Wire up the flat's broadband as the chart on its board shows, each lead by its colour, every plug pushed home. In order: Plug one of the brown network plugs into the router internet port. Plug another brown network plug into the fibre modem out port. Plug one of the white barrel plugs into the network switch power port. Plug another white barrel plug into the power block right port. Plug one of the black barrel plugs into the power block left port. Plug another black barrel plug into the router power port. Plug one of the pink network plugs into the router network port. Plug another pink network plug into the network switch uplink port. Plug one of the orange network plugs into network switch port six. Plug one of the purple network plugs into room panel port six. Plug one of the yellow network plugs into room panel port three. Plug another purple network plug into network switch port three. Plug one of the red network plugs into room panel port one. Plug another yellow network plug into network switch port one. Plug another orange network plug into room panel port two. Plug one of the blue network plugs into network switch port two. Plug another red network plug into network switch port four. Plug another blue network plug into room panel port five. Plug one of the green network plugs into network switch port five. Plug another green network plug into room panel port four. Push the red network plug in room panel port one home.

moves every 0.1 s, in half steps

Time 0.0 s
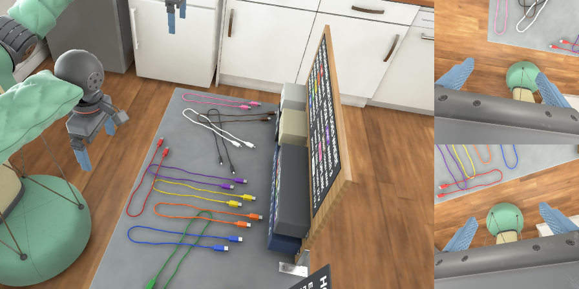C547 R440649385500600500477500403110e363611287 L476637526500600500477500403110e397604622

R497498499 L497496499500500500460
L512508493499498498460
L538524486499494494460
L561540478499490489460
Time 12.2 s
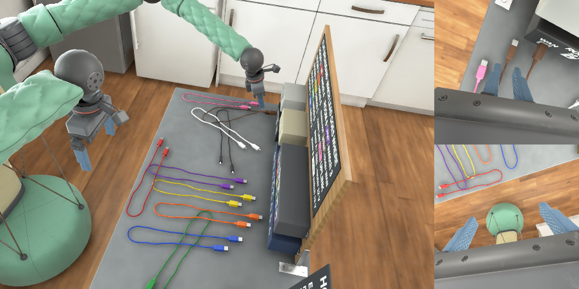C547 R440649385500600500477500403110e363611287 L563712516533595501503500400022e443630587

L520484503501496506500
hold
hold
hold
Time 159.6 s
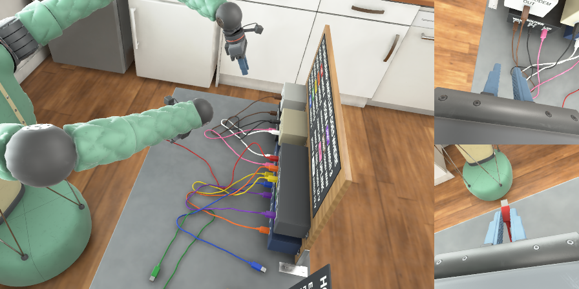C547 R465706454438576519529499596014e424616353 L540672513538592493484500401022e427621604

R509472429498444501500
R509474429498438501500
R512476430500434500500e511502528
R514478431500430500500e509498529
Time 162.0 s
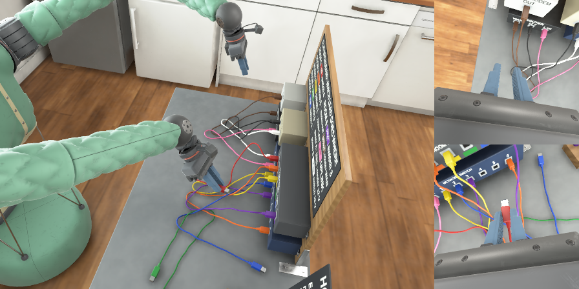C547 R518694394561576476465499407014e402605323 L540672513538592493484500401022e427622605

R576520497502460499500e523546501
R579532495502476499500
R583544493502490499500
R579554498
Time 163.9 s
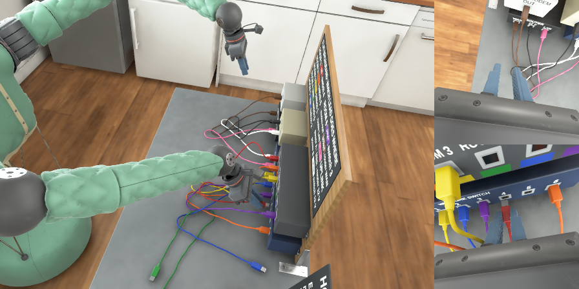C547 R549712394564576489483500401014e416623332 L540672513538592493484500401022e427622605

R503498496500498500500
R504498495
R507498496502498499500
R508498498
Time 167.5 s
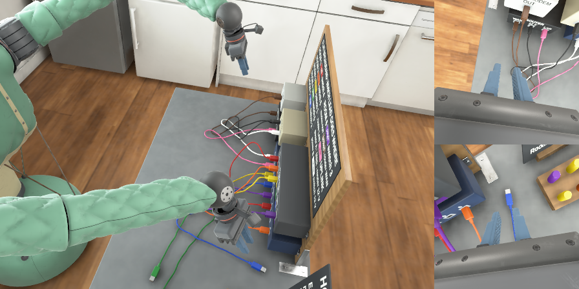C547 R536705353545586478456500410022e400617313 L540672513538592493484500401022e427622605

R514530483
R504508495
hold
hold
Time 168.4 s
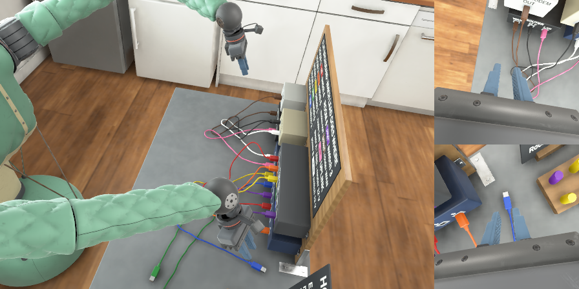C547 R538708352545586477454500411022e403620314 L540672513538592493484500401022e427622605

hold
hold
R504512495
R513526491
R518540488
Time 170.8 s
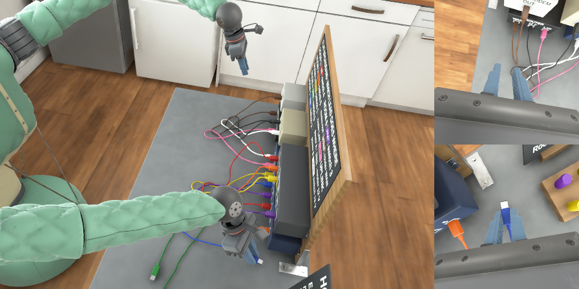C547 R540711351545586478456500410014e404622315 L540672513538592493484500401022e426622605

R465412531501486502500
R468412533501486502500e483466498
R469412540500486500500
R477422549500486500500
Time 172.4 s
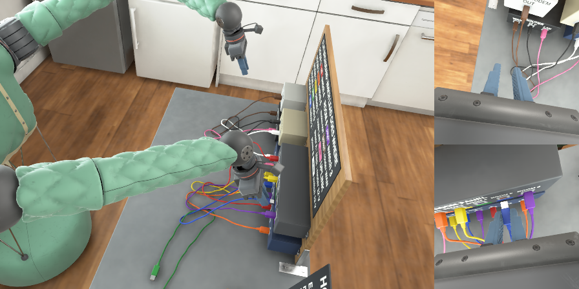C547 R548690383549587492482500402014e411616328 L540672513539592493484500401022e426622605

hold
hold
R501496497500498500500
R503496496
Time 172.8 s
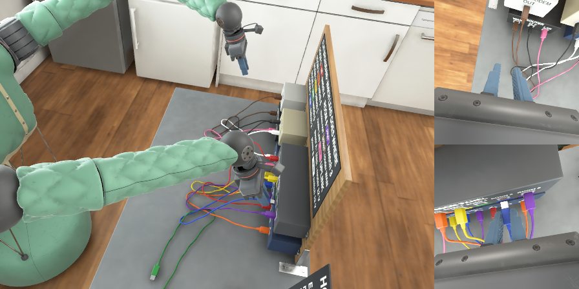C547 R549690382549587492483500401014e411616328 L540672513538592493484500401022e427622605

R504496495
R507496496
R508496498
R508498498
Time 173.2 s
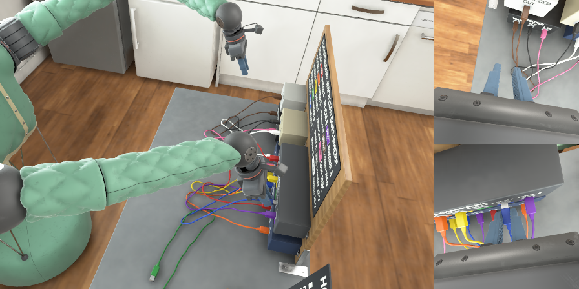C547 R550691382549587492483500401014e412617329 L540672513538592493484500401022e427622605

R509496495
R511496494
R513496495
R513496495
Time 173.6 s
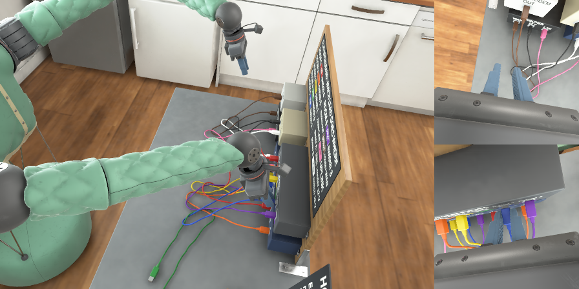C547 R552690382547588492483500401014e413618330 L540672513539592493484500401022e427622605

R516496496
R518496495
R515496494
hold
R511496494
hold
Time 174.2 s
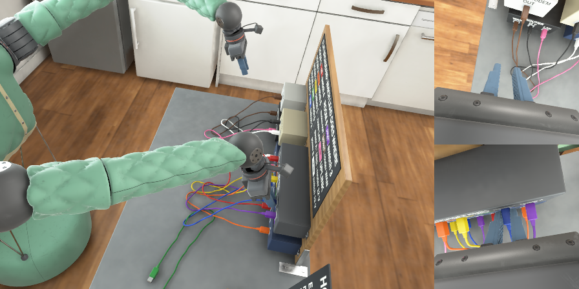C547 R553690382547588492483500401014e414619331 L540672513539592493484500401022e427622604

hold
R505496497
R501496497500500496510
R501496497500500496508
hold
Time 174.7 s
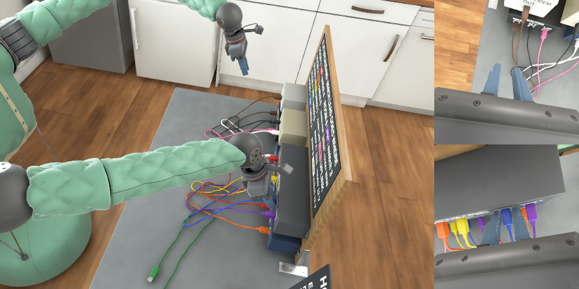C547 R553690381548587492483500401024e414618330 L540672513538592493484500401022e427622604

hold
R493492499
R478470501
R458450498500502500500
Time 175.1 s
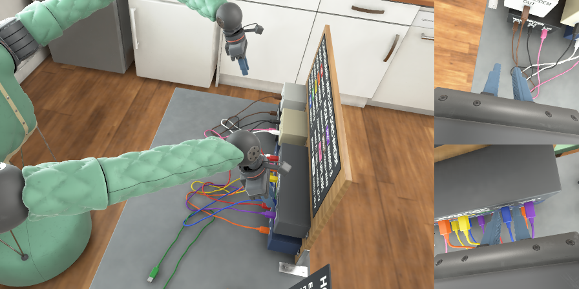C547 R551687382549587492483500401022e413617329 L540672513538592493484500401022e427622605

R431454486499516498500e471460480
R410476469500532496500
R404496462499546494500
R403508457497554495500
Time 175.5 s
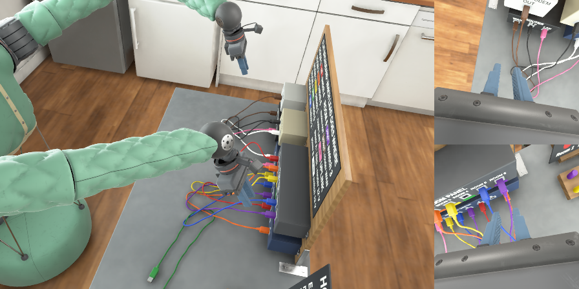C547 R536683377549585482464501407022e403606322 L540672513539592493484500401022e427622605

R404518459495564496500
R405524461494570494500
R405530463492578493500e512508509
R405536463493584495500e521524509
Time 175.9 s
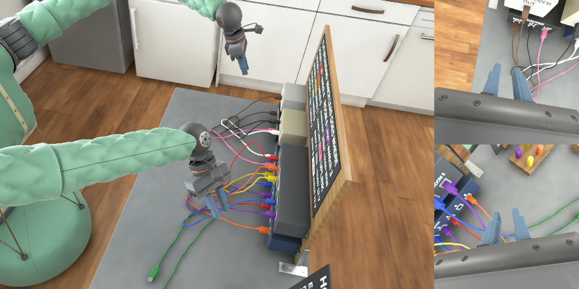C547 R517688369538582457425500434022e399601321 L540672513538592493484500401022e427622605

R406540465491586496500e531528519
R407540467489584497500e532522526
R406540470490580499500e529520523
R405540468491574500500e522526511
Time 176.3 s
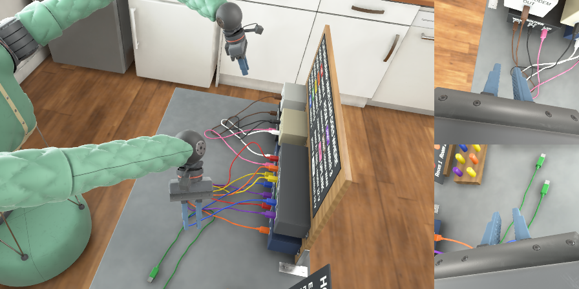C547 R496697361505577437400501493022e401603322 L540672513538592493484500401022e427622605

R405542463492570502500
R410544461492562502500
R431546458493550504500
R454548462495538503500
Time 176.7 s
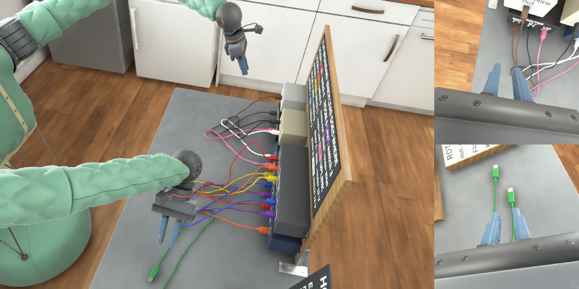C547 R481705354481574436404500529022e401608319 L540672513539592493484500401022e427622605

R477530474496522502500
R490510490498510501500
R496498497
hold
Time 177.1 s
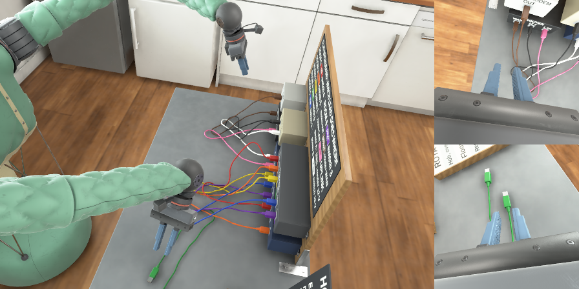C547 R478710351473573437408500539022e402611318 L540672513538592493484500401022e427622605

hold
hold
R494510489
R490522478502502499500
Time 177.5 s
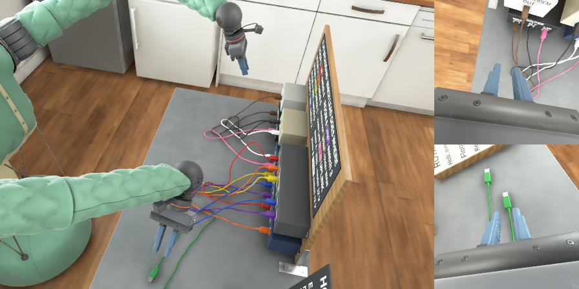C547 R478710351474573437408500539022e401611317 L540672513538592493484500401022e427622605

R484532467
R483534466500502500500
R485532469500502500500e506524494
R488526475e505518497
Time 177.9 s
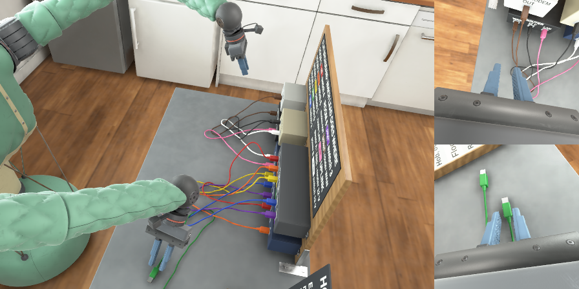C547 R475718344472573438408500540022e400615313 L540672513538592493484500401022e427622605

R490518482
R492512489
hold
R496500497
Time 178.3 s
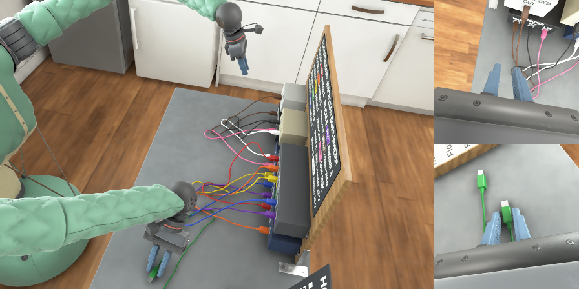C547 R474721342472573438409500541022e399616312 L540672513538592493484500401022e427622605

R497498499500500500478
hold
hold
hold
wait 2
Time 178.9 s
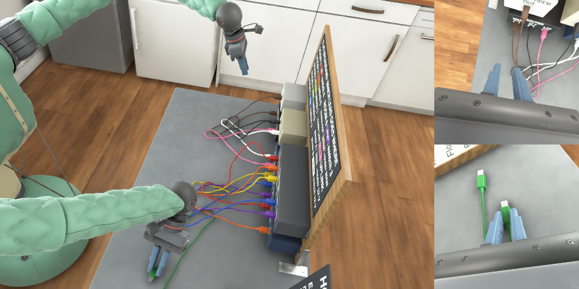C547 R474721342472573438409500541014e399616312 L540672513538592493484500401022e427622605

R500474500500498500500
R503450505500494500500
R510432522502482499500
R518432536500470500500
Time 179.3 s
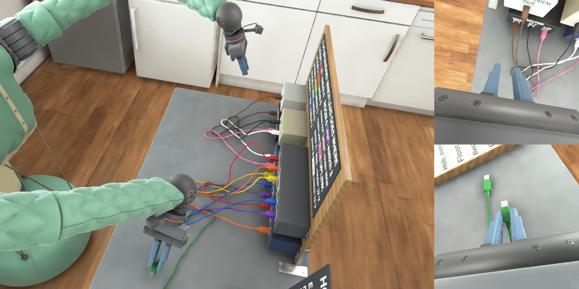C547 R475713344476574437406500535014e397611312 L540672513538592493484500401022e427622605

R527436549499460498500
R532446558499454498500
R535454560500450500500e515472535
R539456563500446500500e515472535
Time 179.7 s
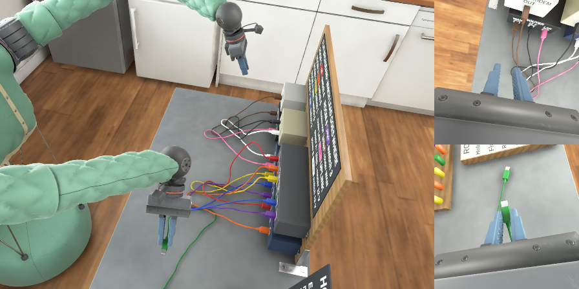C547 R480703353494573432400500509014e397604317 L540672513538592493484500401022e427622605

R543462565500442500500e512478530
R544470563502438499500e510510506
R549476564502432499500e509530491
R553480562502432499500e508528489
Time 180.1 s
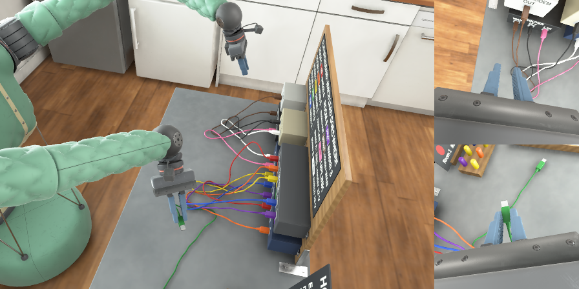C547 R491695369526573437408500461014e397602319 L540672513538592493484500401022e427622604

R554482561499432498500e508514498
R554482564499434498500e507508501
R555484563502436499500e507512501
R559488557502440499500
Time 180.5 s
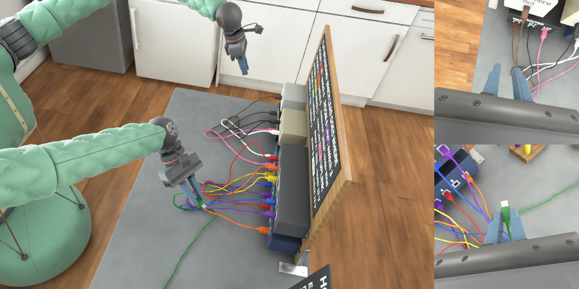C547 R503692382552573456435500424014e397602318 L540672513538592493484500401022e427622605

R565490548502446499500
R571494543502450499500
R575500536502454499500
R574508528502460499500
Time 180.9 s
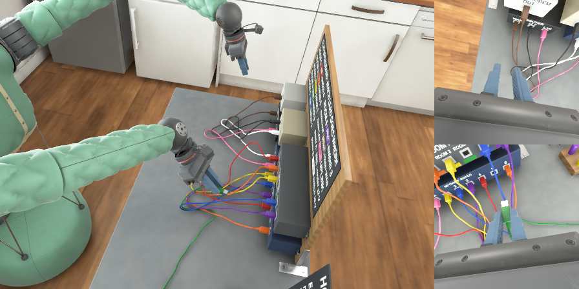C547 R517691392564573477467500406014e399606318 L540672513538592493484500401022e427622605

R578520517502468499500e538540523
R579532507502478499500
R573544492
R567554477
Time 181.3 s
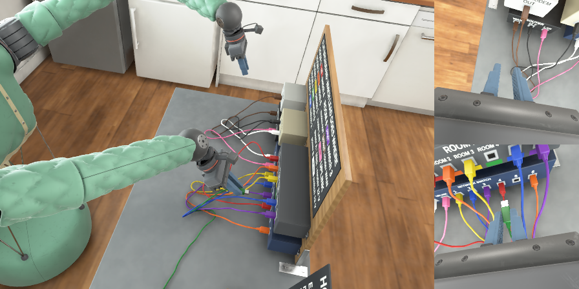C547 R533698394567573489483500401014e406613322 L540672513538592493484500401022e427622605

R558556457
R549552448
R538542454499500498500
R528534468
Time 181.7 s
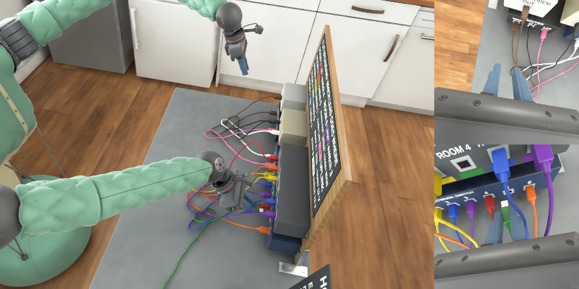C547 R544709385567573489483500401014e410622323 L540672513538592493484500401022e427622605

R516516484
hold
hold
hold
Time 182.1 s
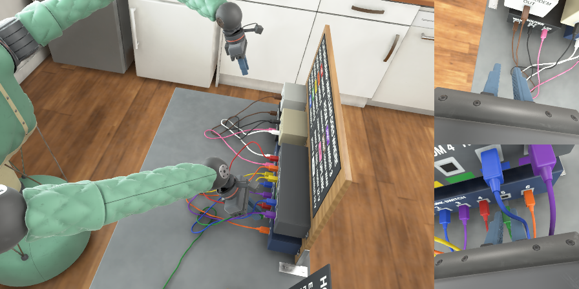C547 R547711384567573489483500401014e411624323 L540672513538592493484500401022e427622605

hold
hold
R496500497
R496500497501500502500
R500500496
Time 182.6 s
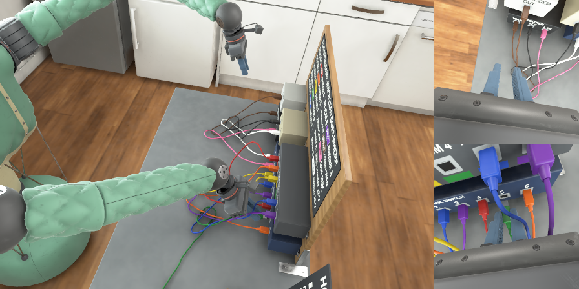C547 R547712383567573489483500401014e411624323 L540672513538592493484500401022e427622605

R505498497
R508498498
R510498497e517514518
R509496495e517512518
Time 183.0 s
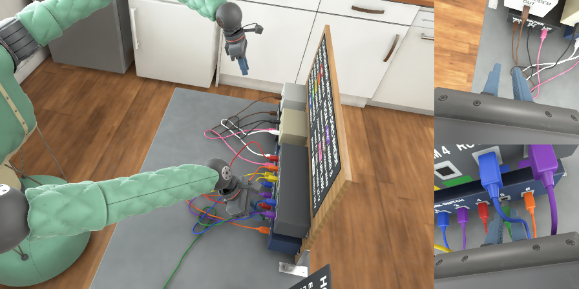C547 R549712383567574489483500401014e412625324 L540672513538592493484500401022e427622605

R510496497e516516516
R510496497e516518516
R510496497e517518518
R511498496e517518518
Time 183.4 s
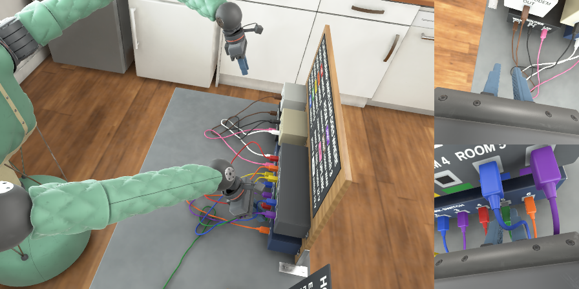C547 R550712383566574489483500401014e413625326 L540672513538592493484500401022e427622605

R513498495
R514498497
R518498495
R519498494
